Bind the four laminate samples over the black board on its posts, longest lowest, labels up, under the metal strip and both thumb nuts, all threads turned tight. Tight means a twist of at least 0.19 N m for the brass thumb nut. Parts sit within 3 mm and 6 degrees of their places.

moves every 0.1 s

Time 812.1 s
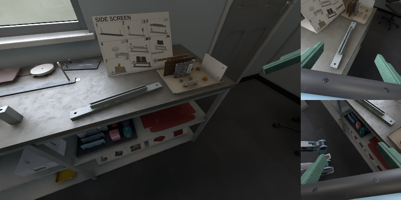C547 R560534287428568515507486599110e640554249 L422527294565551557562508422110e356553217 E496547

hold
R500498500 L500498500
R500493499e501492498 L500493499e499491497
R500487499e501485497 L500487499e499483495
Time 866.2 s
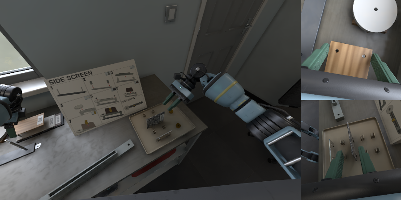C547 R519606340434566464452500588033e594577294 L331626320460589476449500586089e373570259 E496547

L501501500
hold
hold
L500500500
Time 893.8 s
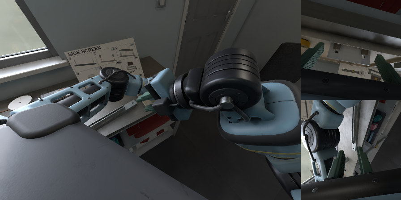C549 R494562302436568536559573466026e585573260 L515635374462571560415500447109e467565326 E529549

hold
hold
L500500499500500500467
hold
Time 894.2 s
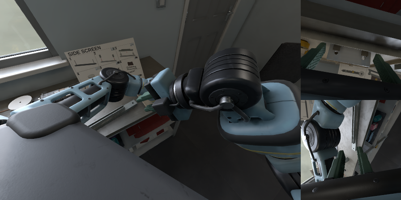C549 R494562302436568536559573466026e585573260 L515635374462571560415500447095e467565326 E529549

hold
hold
hold
hold
L500492500
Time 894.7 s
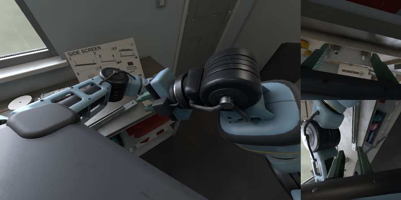C549 R494562302436568536559573466026e585573260 L515635374462571560415500447089e466565326 E529549

L500483500500501500500
L500472499499503496500
L498465496498506491500
L492465490497509487500
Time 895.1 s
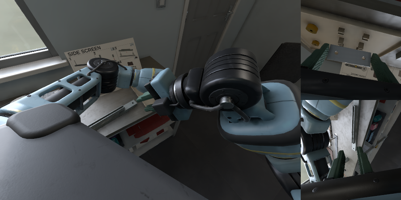C549 R494562302436568536559573466026e585573260 L514622373473575561412507453089e459558330 E529549

L486468482496511485500
L480470475496512483500
L476472471496512482500
L474474468495513481500
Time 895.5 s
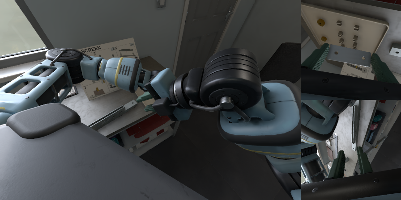C549 R494562302436568536559573466026e585573260 L505609361505581558409528469089e431551333 E529549

L475476467494515480500
L482483475495514482500
L491491486497510485500
L498497495498506491500
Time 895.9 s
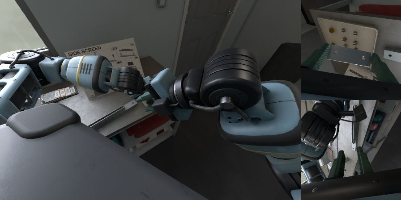C549 R494562302436568536559573466026e585573260 L499603352534579550415549482089e405549327 E529549

L500499499
hold
hold
hold
B505501507
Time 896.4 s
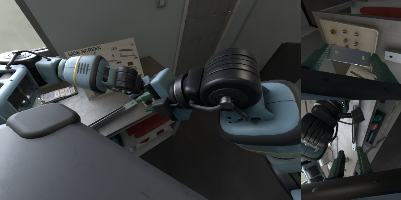C549 R494562302436568536559573466026e585573260 L499603352536579549415549482089e403549326 E529549

B514504520
B525509536
B535513550
L500502503 B542515561
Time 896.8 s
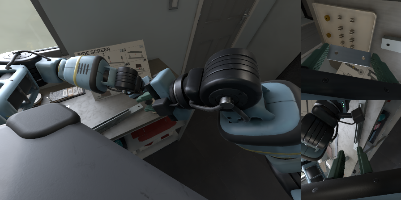C549 R494562302436568536559573466026e585573261 L499602352536579550415549482089e403549326 E528549

B546517567
B548517568
B546517566
B542515561
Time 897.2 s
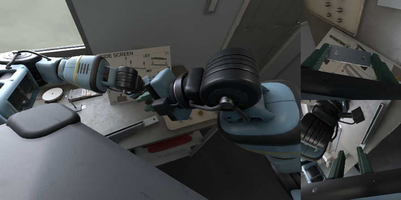C549 R494562302436568536559573466026e585573260 L499603352536579549415549482089e403549325 E529549

B535513552
B525509537
B514505522
hold
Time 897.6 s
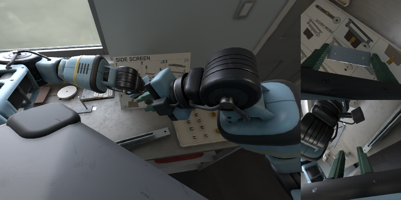C549 R494563302436568535559573466026e585573259 L499603351536579549415549482089e403549325 E529549

hold
hold
hold
hold
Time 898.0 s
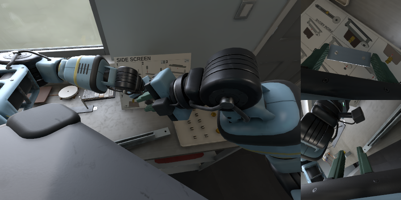C549 R494562302436568536559573466026e585573260 L499603352536579549415549482089e403549326 E529549

hold
hold
L489493501
L477487504499500500500
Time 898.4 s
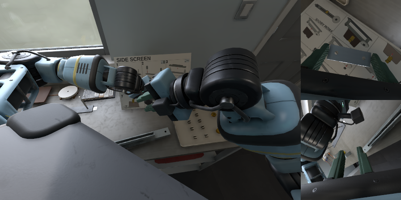C549 R494562302436568536559573466026e585573260 L497602352536579549415549482089e401549325 E529549

L467482505492500497500
L460479506485500495500
L459479506482499493500
L461482506481498493500
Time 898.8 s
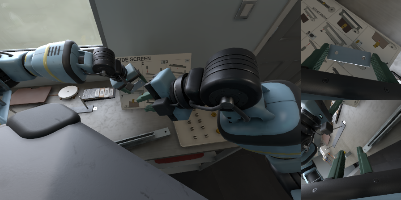C549 R494562302436568536559573466026e585573260 L482593354541584535418551473089e385544314 E529549

L459483507479496494500
L456483509478495494500
L451484510478494494500
L449486512478493495500
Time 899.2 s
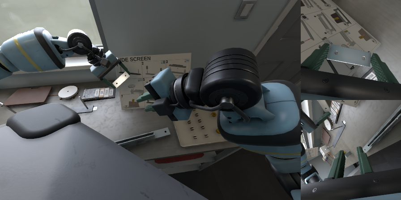C549 R494562302436568536559573466026e585573260 L462586358547587510426546451089e376542305 E529549

L450491514479491496500
L451496516480489496500
L452502518481486497500
L451508520481484497500
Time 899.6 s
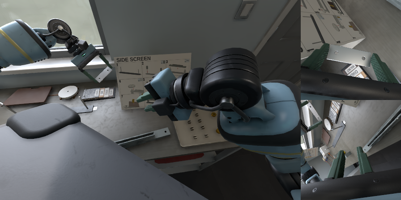C549 R494562302436568536559573466026e585573260 L440584365553585492439532427089e373542302 E529549

L453517522482482497500
L457525522484480497500
L461533522486478496500
L464539520487476496500e505505505
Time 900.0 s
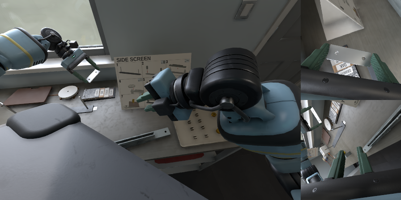C549 R494562302436568536559573466026e585573260 L421594375561578489465514407089e376545305 E529549

L468544517490475495500
L470545515493475495500
L473546510495476495500
L477542507497480495500
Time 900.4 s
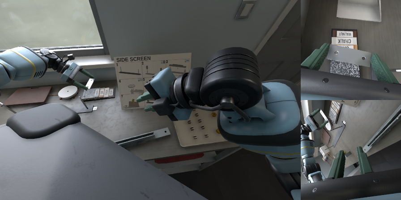C549 R494562302436568536559573466026e585573260 L408613381569572503502502400089e377549306 E529549

L482532503498486496500
L488521501499491498500
L494510500500495499500
L498503500
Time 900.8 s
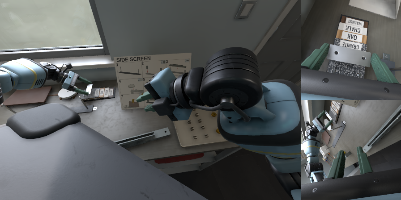C549 R494562302436568536559573466026e585573260 L402623381571569513518500402089e377552306 E529549

hold
L500500500
L499500500
L495501498
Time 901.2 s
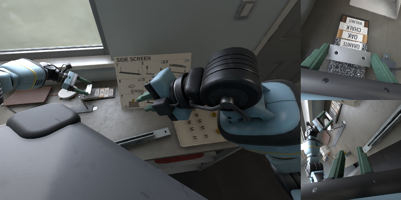C549 R494562302436568536559573466026e585573260 L402623382571569513518500402089e377552306 E529549

L490502497
L482503495
L479504495501500500500
L486505497
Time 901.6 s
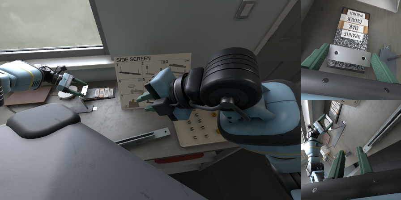C549 R494562302436568536559573466026e585573260 L394624380571569514518501402089e378554306 E529549

L496506499500500501500
hold
L500501500
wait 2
L500501500
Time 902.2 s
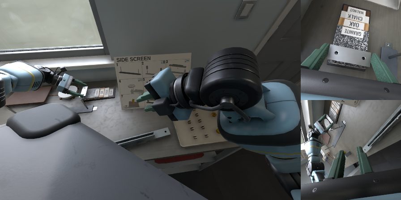C549 R494562302436568536559573466026e585573260 L394626379570570513518501402089e378554306 E529549

L500503500
L500505500
L500506500
L500506500
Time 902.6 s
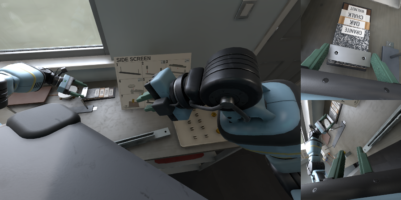C549 R494562302436568536559573466026e585573260 L394627379570570513518501402089e379555307 E529549

L500506500
L500506500
L500505500
L500505500
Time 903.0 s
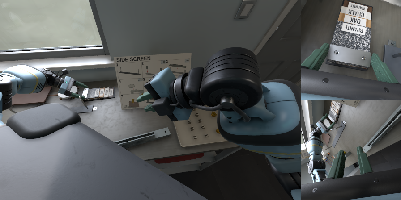C549 R494562302436568536559573466026e585573260 L394630379570570513518501402089e380557308 E529549

L499506500
L500506499
L500500500500500500500
hold
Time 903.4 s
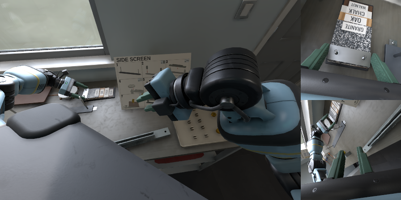C549 R494562302436568536559573466026e585573260 L394631380571570514518501402089e380558308 E529549

L500499500500500500500
hold
hold
hold
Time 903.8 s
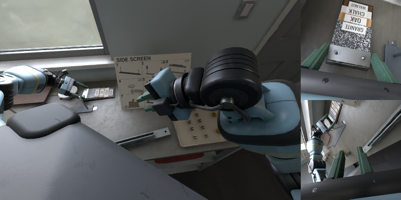C549 R494562302436568536559573466026e585573260 L394630379571570514518501402089e380558308 E529549

L500500500500500500513
hold
hold
hold
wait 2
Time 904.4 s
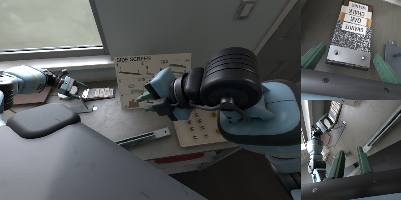C549 R494562302436568536559573466026e585573260 L394630379571570514518501402102e380558308 E529549

R499495492500499501500 L500492499
R497489484500498502500 L501483499
R497486480501498502500 L503470498497500499500
R497488482501498502500 L509462496494500498500
